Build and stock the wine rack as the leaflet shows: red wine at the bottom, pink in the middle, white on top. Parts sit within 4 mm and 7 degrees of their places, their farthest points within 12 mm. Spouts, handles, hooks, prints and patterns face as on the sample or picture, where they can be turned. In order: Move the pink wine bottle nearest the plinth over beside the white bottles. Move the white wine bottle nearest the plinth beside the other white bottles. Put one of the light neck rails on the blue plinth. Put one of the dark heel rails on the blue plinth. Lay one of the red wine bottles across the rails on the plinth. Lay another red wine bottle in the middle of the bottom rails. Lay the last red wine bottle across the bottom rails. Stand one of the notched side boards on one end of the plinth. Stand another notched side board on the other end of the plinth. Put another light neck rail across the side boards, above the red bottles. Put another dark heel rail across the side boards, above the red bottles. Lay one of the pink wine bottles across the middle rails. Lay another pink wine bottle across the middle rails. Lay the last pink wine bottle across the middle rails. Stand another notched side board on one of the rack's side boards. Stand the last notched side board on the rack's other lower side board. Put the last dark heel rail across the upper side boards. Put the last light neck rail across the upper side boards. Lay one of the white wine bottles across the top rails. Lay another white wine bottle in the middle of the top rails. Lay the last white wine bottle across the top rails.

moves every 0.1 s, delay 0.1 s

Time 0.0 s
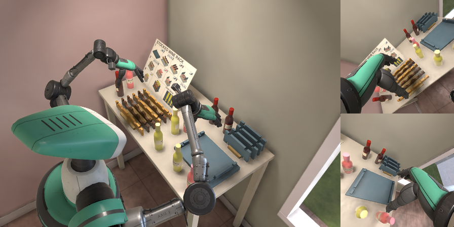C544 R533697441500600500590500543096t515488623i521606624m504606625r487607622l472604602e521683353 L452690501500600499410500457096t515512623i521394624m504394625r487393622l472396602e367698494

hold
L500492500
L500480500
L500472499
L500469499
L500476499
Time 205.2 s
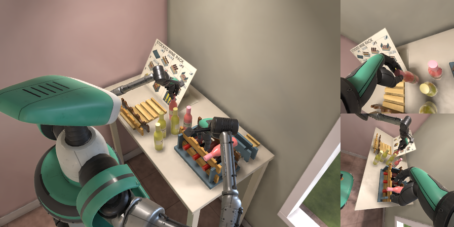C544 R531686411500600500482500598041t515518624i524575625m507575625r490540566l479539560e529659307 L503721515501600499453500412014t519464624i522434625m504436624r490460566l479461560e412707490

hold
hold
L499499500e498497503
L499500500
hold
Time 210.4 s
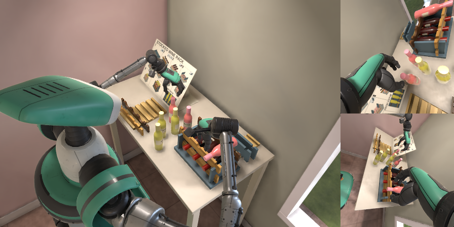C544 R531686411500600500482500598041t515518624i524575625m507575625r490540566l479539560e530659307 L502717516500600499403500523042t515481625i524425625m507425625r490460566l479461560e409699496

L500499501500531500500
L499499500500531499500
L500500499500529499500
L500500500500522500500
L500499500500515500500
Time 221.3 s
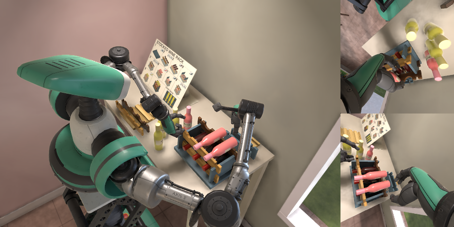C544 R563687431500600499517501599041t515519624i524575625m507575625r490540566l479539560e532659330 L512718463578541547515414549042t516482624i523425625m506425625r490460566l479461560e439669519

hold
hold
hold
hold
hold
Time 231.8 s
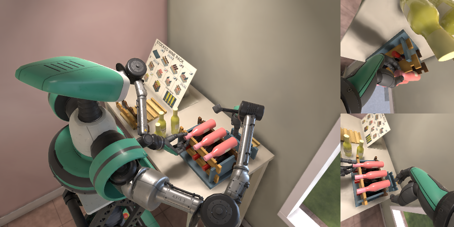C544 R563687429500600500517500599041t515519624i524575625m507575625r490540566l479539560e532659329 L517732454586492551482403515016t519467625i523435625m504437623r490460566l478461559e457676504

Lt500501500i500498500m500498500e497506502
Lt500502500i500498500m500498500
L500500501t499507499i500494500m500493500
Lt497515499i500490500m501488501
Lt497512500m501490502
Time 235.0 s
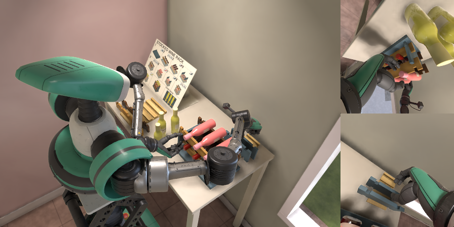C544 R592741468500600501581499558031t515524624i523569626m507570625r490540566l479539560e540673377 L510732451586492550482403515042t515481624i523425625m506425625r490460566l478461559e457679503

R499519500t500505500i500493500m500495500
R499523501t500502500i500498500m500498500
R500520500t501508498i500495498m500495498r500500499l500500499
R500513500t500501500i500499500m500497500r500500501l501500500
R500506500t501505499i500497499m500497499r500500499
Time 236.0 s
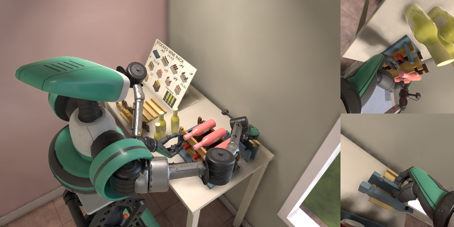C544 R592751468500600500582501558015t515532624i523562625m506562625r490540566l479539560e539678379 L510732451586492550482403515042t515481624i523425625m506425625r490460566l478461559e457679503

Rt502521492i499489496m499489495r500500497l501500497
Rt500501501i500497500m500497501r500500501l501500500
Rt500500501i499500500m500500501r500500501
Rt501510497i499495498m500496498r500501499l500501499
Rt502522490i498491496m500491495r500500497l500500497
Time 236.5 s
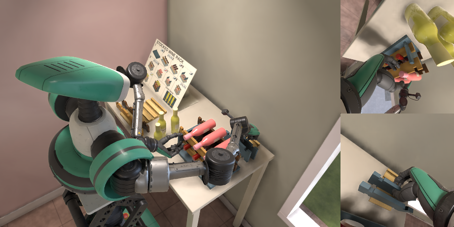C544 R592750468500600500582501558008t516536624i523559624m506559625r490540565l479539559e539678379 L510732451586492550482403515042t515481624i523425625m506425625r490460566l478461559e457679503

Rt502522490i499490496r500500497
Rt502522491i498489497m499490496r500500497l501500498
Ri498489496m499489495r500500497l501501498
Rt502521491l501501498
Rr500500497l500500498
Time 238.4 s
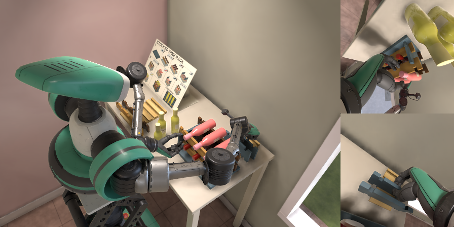C544 R592750468500600499582501558006t516538623i523558624m506559624r491541558l480538554e539677379 L510732451586492550482403515042t515481624i523425625m506425625r490460566l478461559e457679503

R499455499500499500500e504478492
R498441497501495499500e504471484
R495435493501489499500
R491436486502480498500
R486443479502473498500
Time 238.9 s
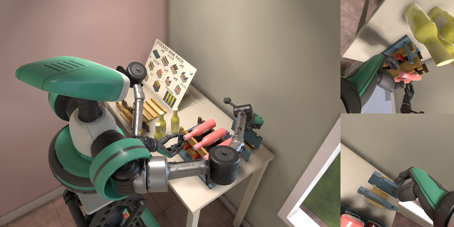C544 R591724466501600501575499566006t516538623i523558624m506558624r491541558l480538554e541665369 L510732451586492550482403515042t515481624i523425625m506425625r490460566l478461559e457679503

R482452471503468497500
R478460465504467498500
R475470460504466499500
R473479458504466499500e490505454
R472489458504466499500e489506460
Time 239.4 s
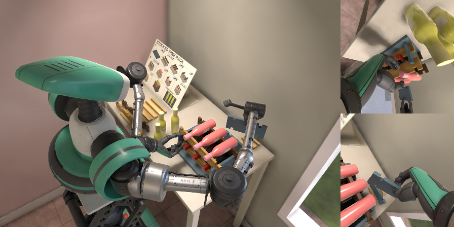C544 R580703450503600508529491595006t516538623i523558624m506558624r491541558l480538554e538664345 L510732451586492550482403515042t515481624i523425625m506425625r490460566l478461559e457679503

R473497458504466500500
R475504460504466501500
R477513463504466502500
R480520468504467503500
R484524474504469503500
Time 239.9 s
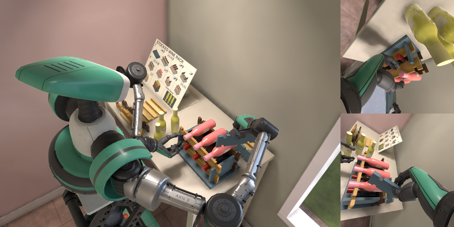C544 R567704431496599516472484594006t516538623i523558624m506558624r491541558l480538554e534669332 L510732451586492550482403515042t515481624i523425625m506425625r490460566l478461559e457679503

R489522483503475502500
R494517491502483502500
R497509496501491501500
hold
hold
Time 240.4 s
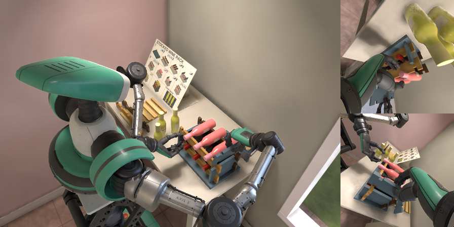C544 R563712424488598518444479580006t516538623i523558624m506558624r491541558l480538554e534673334 L510732451586492550482403515042t515481624i523425625m506425625r490460566l478461559e457679503

hold
hold
hold
R500500501
hold
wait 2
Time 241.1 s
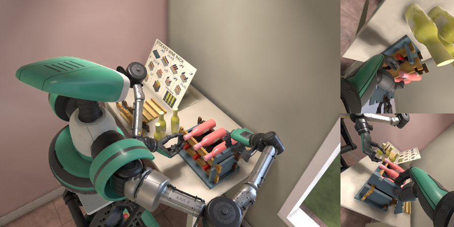C544 R563713424488598517444479580006t516538623i523558624m506558624r491541558l480538554e534673334 L510732451586492550482403515042t515481624i523425625m506425625r490460566l478461559e457679503

R500502500503499501500
R500505500505498502500
R500505500e499500499
R500504500
R499501499501500500500
R498502499
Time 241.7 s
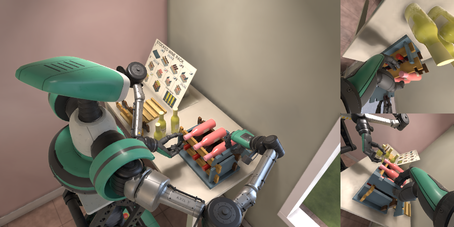C544 R563715425486597522443474578006t516538623i523558624m506558624r491541558l480538554e534673334 L510732451586492550482403515042t515481624i523425625m506425625r490460566l478461559e457679503

R499500500499500501500
R501501501498500502500
R502502501498500502500
R502501502
R501501501500500501500
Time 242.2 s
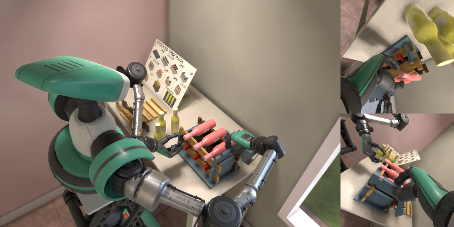C544 R563716425483597520443474578006t516538623i523558624m506558624r491541558l480538554e535674335 L510732451586492550482403515042t515481624i523425625m506425625r490460566l478461559e457679503

hold
R499500499
hold
hold
hold
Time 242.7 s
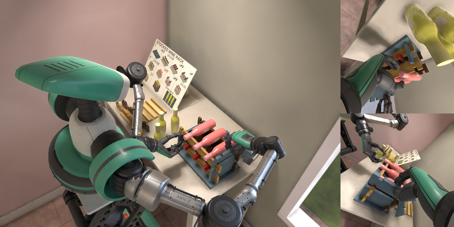C544 R563716425483596520444473578006t516538623i523558624m506558624r491541558l480538554e535674335 L510732451586492550482403515042t515481624i523425625m506425625r490460566l478461559e457679503

R500502500
R500504500
R500505500
R500505499
R500503499498500499500
R500501499497500498500
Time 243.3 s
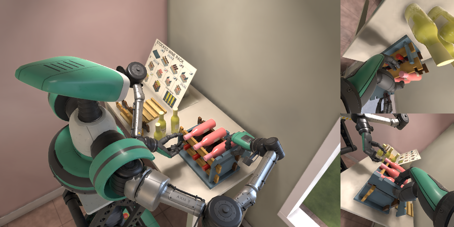C544 R563718425483596520444474578006t516538623i523558624m506558624r491541558l480538554e535674335 L510732451586492550482403515042t515481624i523425625m506425625r490460566l478461559e457679503

R500500500497500497500
R500500500497500497500
R500501500
R500501500500500500500
R500501500
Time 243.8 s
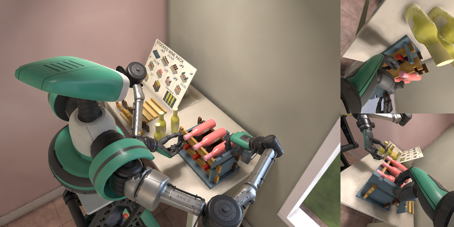C544 R563718424487598516443479579006t516537623i523558624m506558624r491541558l480538554e535674336 L509732451586492550482403515042t515481624i523425625m506425625r490460566l478461559e457679503

R499501501
hold
hold
hold
R499500502496500498500
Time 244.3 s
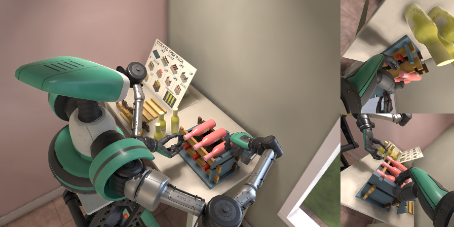C544 R563719425486598517443478579006t516537623i523558624m506558624r491541558l480538554e535674335 L510732451586492550482403515042t515481624i523425625m506425625r490460566l478461559e457679503

R498501504492500496500
R497503506490499494500
R496505507491500494500
R497506506492500494500
R498508505493500495500
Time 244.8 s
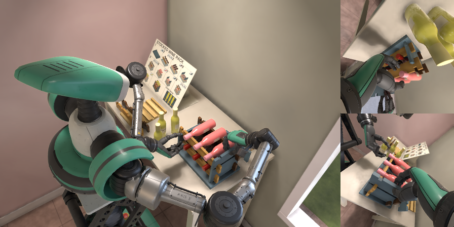C544 R562719426494600504441493581006t516537623i523558624m507558624r491541558l480538554e536672339 L509732450586492550482403515042t515481624i523425625m506425625r490460566l478461559e457679503

R500508503
R500505502498500499500
R500502499
hold
hold
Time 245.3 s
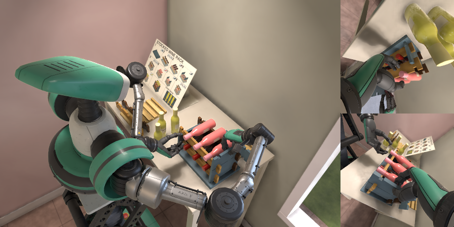C544 R561721427498600499441500581006t516537623i523558624m506558624r491541558l480538554e537672340 L509732451586492550482403515042t515481624i523425625m506425625r490460566l478461559e457679503

R500501499t501512496i499494498m500494498l500500501
R499500499t500501500i500499500m500499500l500500501
Rt500499500i500501500m500501500l501500500
Rt500499500i500502500m500502500l500500499
Rt500499500i500502500m500502500
Rt500498500i500503500m500503500
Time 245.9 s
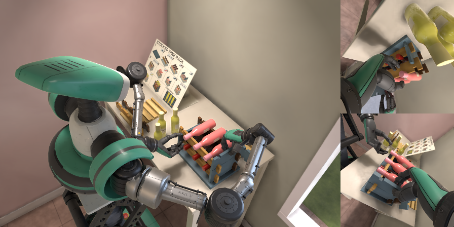C544 R561721427498600498441500581010t515535623i523561625m507560624r491541558l479538554e537672340 L510732451586492550482403515042t515481624i523425625m506425625r490460566l478461559e457679503

Rt500493500i500506500m500506500r500500502l500500502
Rt500493501l500500503
Rt500494501i501504501m500504501r500499506
R499497500t500494501i501504501m500504501
R499491500500501500500t500495500i501504501m500504501r500500504l501500502
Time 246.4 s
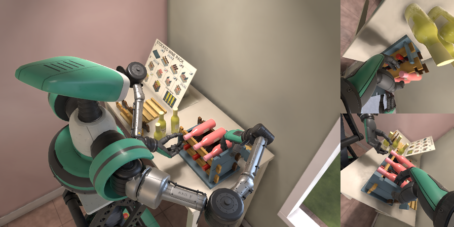C544 R561721427498600498441500581025t515527624i523567625m507567625r491540563l479538556e537672340 L510732451586492550482403515042t515481624i523425625m506425625r490460566l478461559e457679503

R501482501500505500500r500500502e500491498
R502474504501512500500r499500502
R505471509501520500500l500501501
R508472515500527500500
R513478522500532500500l500501501
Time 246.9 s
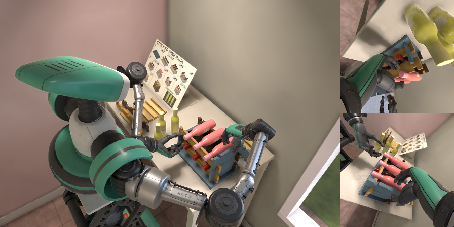C544 R563709430497600499464500593031t515524624i524570626m507570625r490540566l479539558e536668337 L510732450586492550482403515042t515481624i523425625m506425625r490460566l478461559e457679503

R517485529500533499500l500500501
R520493534500533499500l500500501e506490517
R521502538500533499500
R522511539500534499500
R521521539500534499500
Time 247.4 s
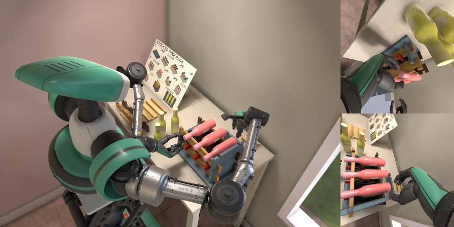C544 R573707447498600500522501598031t515524624i524570626m507570625r490540566l478539559e539664346 L510732451586492550482403515042t515481624i523425625m506425625r490460566l478461559e457679503

R521532536501534499500
R518543532500533499500
R515551526500532499500e503508534
R511556520500529499500e502513534
R507551513500524499500e500515528
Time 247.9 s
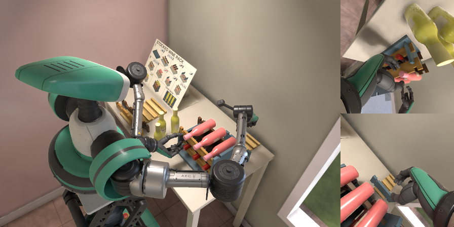C544 R581725461499600500567501574031t515524624i524570626m507570625r490540566l478539559e541667364 L510732451586492550482403515042t515481624i523425625m506425625r490460566l478461559e457679503

R503541506499517499500
R501524503500511499500
R500513500500505499500
hold
hold
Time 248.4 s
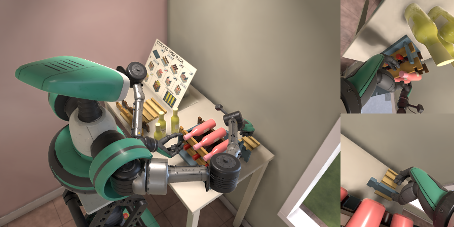C544 R583740464500600501582500557031t515524624i524570626m507570625r490540566l478539559e541672369 L510732451586492550482403515042t515481624i523425625m506425625r490460566l478461559e457679503

hold
R500505499t500504500i500494500m500495500
R500511499499500500500
R500520499i500494500m500495500
R499524500t500504501i500497500m500496500
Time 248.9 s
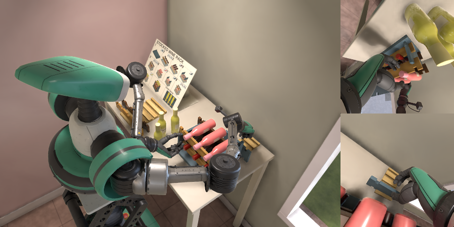C544 R583746464500600499582501557022t515527624i524564626m507565625r490540566l478539559e540674370 L510732451586492550482403515042t515481624i523425625m506425625r490460566l478461559e457679503

R500521500
R500513500t500500499i500498500
R500506500t500502500i500499500
hold
hold
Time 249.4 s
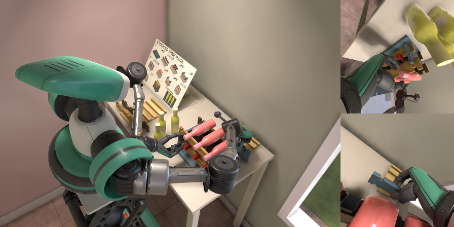C544 R583751464500600499582500557018t515530625i524562626m507563625r490540566l478539559e540677371 L510732451586492550482403515042t515481624i523425625m506425625r490460566l478461559e457679503

Rt500501500
Rt500504500i500496500m500497500
Rt500506500i500494500m500494500
Ri500493500
Rt500506500i500493500m500494500
Rt500506498i499496499m499497499
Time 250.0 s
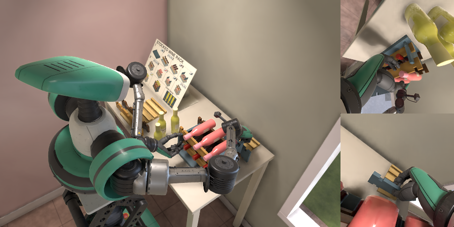C544 R583751464500600500582500557009t515534625i524558626m507558626r490540566l478539559e540677371 L510732451586492550482403515042t515481624i523425625m506425625r490460566l478461559e457679503

Rt501517494i498492496m499494496r500500498l501501498
Rt503526489i497488494m499490494r500500497
Rt503529487i497486493m499488493l501500497
Ri497485494m499487494r500500497l501500498
Rt503527488r500500497l500500498
